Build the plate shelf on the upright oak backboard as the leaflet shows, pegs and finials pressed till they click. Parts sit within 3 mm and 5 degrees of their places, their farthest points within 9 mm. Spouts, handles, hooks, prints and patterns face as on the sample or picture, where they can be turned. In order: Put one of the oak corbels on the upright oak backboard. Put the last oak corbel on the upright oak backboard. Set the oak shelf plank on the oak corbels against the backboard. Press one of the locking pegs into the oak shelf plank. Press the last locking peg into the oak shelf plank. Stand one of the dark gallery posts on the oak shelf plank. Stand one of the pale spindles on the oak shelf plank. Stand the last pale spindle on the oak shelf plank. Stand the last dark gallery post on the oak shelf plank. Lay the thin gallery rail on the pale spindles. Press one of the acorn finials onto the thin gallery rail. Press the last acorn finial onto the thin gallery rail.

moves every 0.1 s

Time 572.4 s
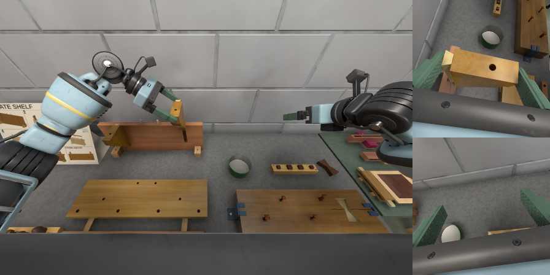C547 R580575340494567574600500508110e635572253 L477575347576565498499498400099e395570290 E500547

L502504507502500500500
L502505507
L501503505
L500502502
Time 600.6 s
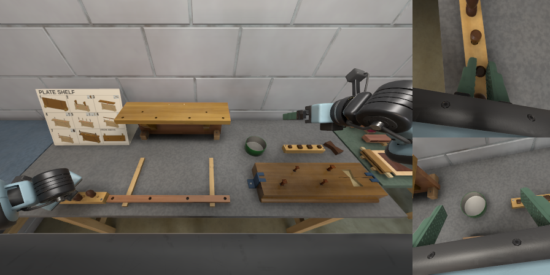C547 R580575340494567574600500508110e638563251 L365634299440578519531501595015e355558234 E500547

hold
hold
L500486500
L501470500
L503459501500501500500
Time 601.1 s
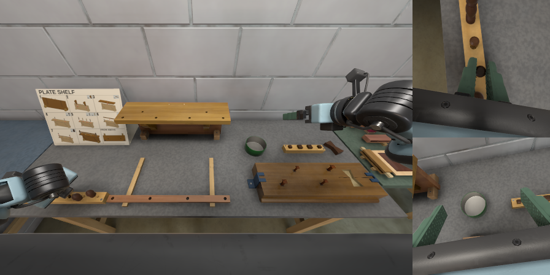C547 R580575340494567574600500508110e638563251 L366626299440578519531500595015e354555232 E500547

L508456504500502500500
L520463512500505500500
L534472520500508500500
L543479525500511500500e508521531
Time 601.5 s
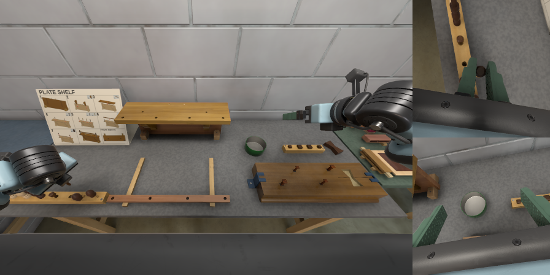C547 R580575340494567574600500508110e638563251 L376611305442578525540500592015e354555235 E500547

L546480528500512501500e511522537
L547481529500512501500
L547482528500512500500
L547482527500512500500e520514543
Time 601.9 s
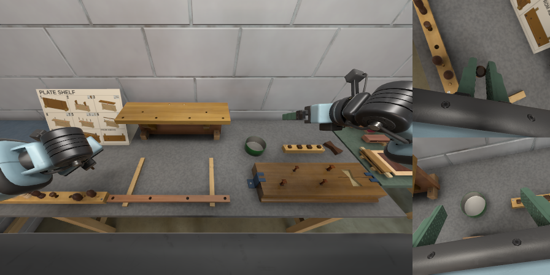C547 R580576340494567574600500508110e638563251 L394604316447577534554501584015e361565252 E500547

L547481527500512500500e521500544
L547481527500512500500e522489544
L547481528500512500500e523481542
L547482527500512500500e525477541
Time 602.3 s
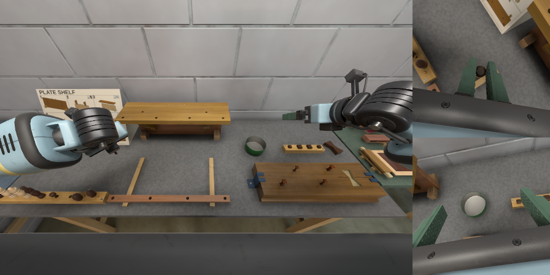C547 R580576340494567574600500508110e638563251 L417595329454577544570501572015e371561271 E500547

L547481527501511499500e526472537
L548481527500512499500e528468534
L548479527500512499500e530464530
L547481527500512500500e531469527
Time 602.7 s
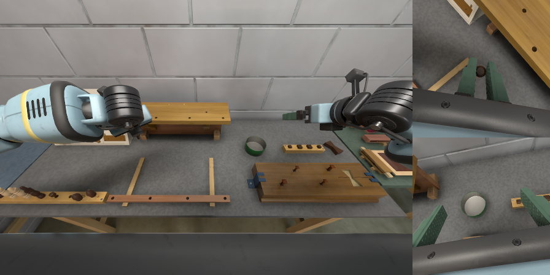C547 R580575340494567574600500508110e638563251 L438587340462577551581501559015e383548286 E500547

L547481527501512500500e532479524
L547482527500512500500e534487522
L548480527500512499500
L548481526500512499500
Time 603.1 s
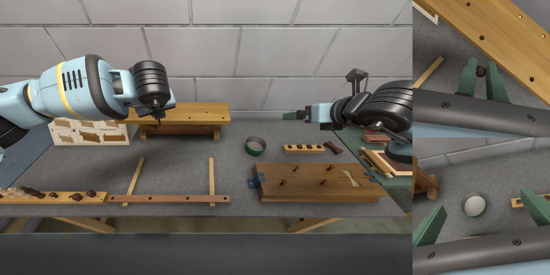C547 R580575340494567574600500508110e638563251 L456580350471577556589501546015e398540295 E500547

L548483526501512500500
L548486527501512500500
L547492527501512500500
L547502526501513500500
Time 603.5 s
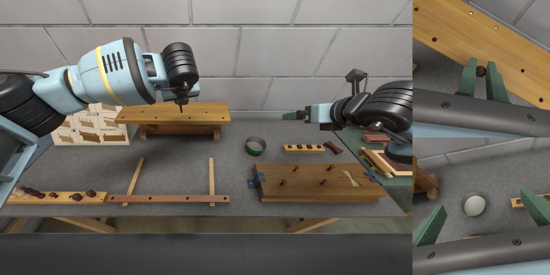C547 R580575340494567574600500508110e638563251 L479574363482577561596501527015e414538302 E500547

L547510526501512500500
L545516527500510500500
L540518528500508499500
L531517526501505499500
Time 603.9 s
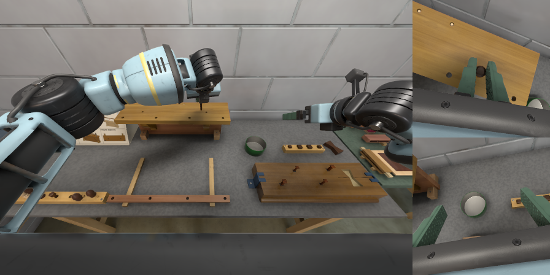C547 R580575340494567574600500508110e638563251 L497580374491577563599501514015e431541305 E500547

L520514521501502500500
L510508512
hold
hold
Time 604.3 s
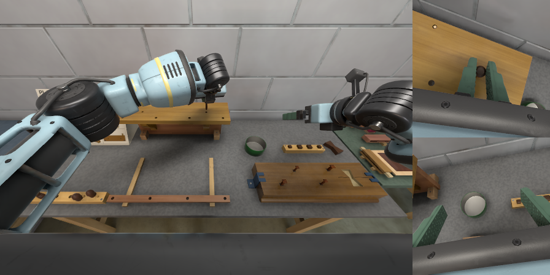C547 R580575340494567574600500508110e638563251 L501583378491577563599501513015e439543305 E500547

hold
hold
hold
L500507501499501500500
L500513501499502500500
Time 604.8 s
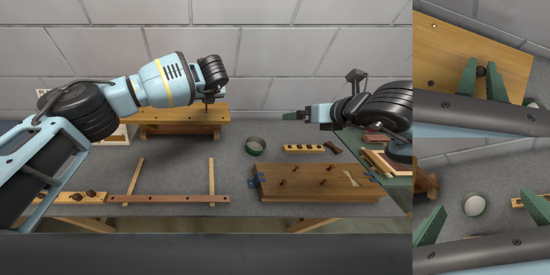C547 R580575340494567574600500508110e638563251 L501585378492577563599501512015e439544305 E500547

L500515501
L500513500
L500514500499500500500
L500515500
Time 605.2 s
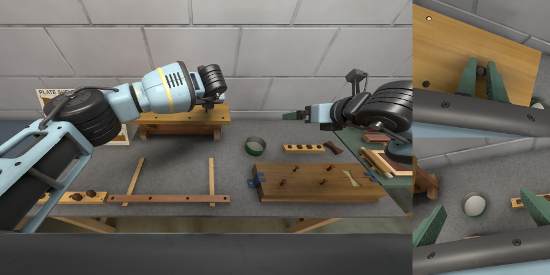C547 R580575340494567574600500508110e638563251 L501590378493578563599501511015e438547305 E500547

L500516501499500500500e502505500
L500518501498500500500e502505500
L500521501
L500520501498500500500
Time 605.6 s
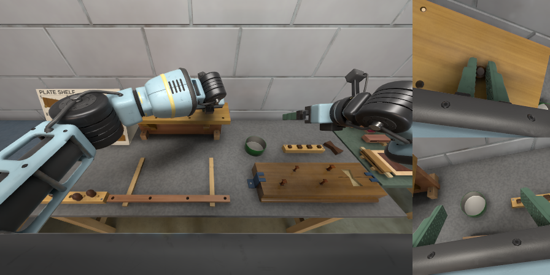C547 R580575340494567574600500508110e638563252 L502596379493578562599501511015e439549305 E500547

L500516501
hold
hold
L500515502497500500500
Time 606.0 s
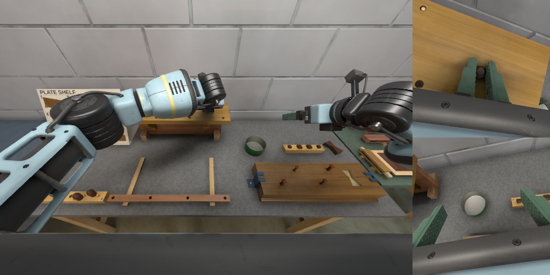C547 R580576340494567574600500508110e638564252 L502596379493578562599500511015e439549306 E500547

hold
hold
L500507501500500500500
L500500501501500501500
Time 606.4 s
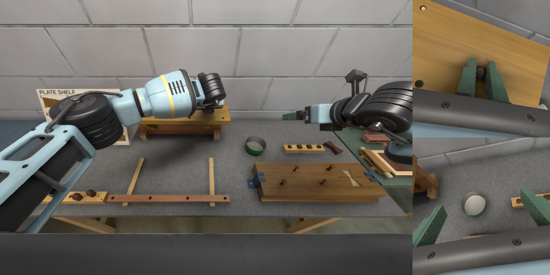C547 R580576340494567574600500508110e638563251 L502596378493578563599500511015e439549305 E500547

L500498500
L500498501501500500500
hold
hold
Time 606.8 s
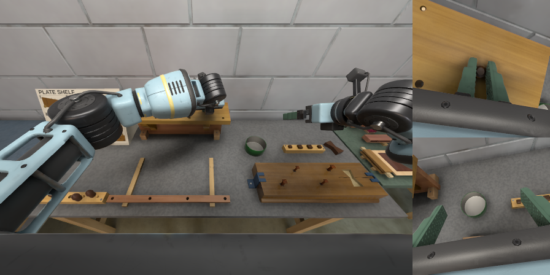C547 R580575340494567574600500508110e638563251 L502596378492578563599501511015e439549305 E500547

L500500501500500500500
L500502501500500500518
L500502501500500500500
hold
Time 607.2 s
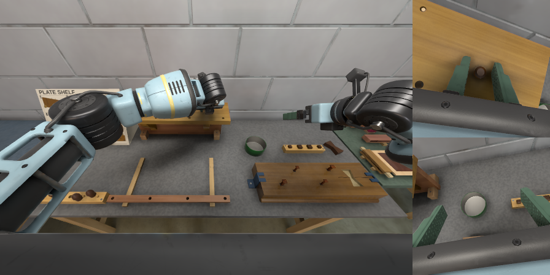C547 R580575340494567574600500508110e638563251 L501596378493578562599501511033e439549305 E500547

L500502500
L500501499
L501492494
L501481487
L498473482
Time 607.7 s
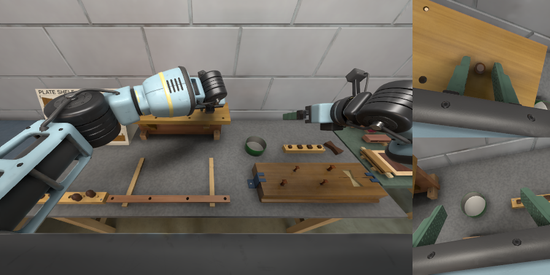C547 R580575340494567574600500508110e638563251 L502592375493578562599501511033e437547305 E500547

L491475478
L479485476501500500500
L467496476
L458505476501500500500
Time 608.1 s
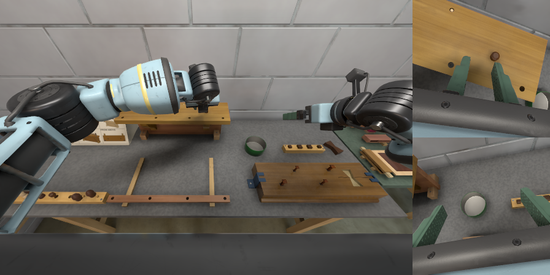C547 R580575340494567574600500508110e638563251 L493585366493577564599500511033e425543304 E500547

L453509476501500500500
L451511476501499501500e450503485
L451511475501499501500e451502481
L452510475e452504478
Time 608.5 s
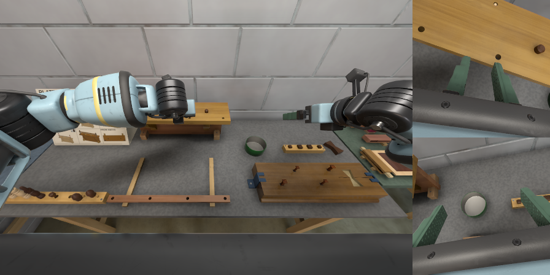C547 R580575340494567574600500508110e638563251 L473589356492575565599500511033e403545298 E500547

L452510476501500500500e453505474
L452511476e454505471
L452510475501500501500e456505467
L452512475501500501500e458506463
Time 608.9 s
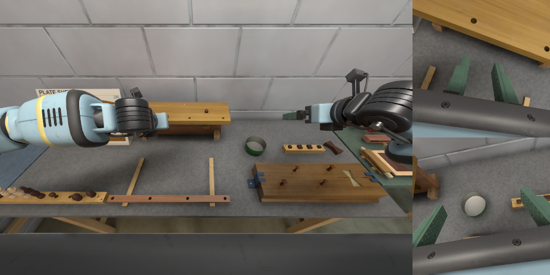C547 R580575340494567574600500508110e638563251 L455592346492574566599500511033e383547286 E500547

L452509476e460504459
L452510476501500500500e461504454
L453510475502500500500e464503450
L453509475
